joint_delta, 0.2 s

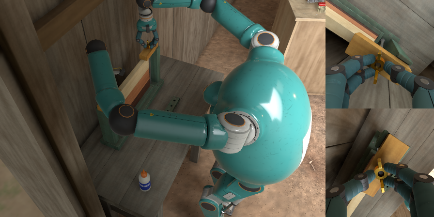R joints 101 54 -68 77 -84 102 11, 547 -197 295, 0 -4 -100, -82 -57 3, 11, tips 0 -15 145, 12 14 146, -12 11 146. L joints 105 54 -74 78 104 -93 -11, 546 159 293, 1 -7 -100, -51 85 -7, 10, tips 0 14 145, 12 -15 146, -12 -13 146. Torso joints 470. Base. Camera -11 824 1162, 28 -60 -75, -91 -42 0

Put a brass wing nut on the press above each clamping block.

R500498500497499500499489t500501500i500499500m500499500 L498499499498499502498490t500501500i500501500m500501500 B500500500
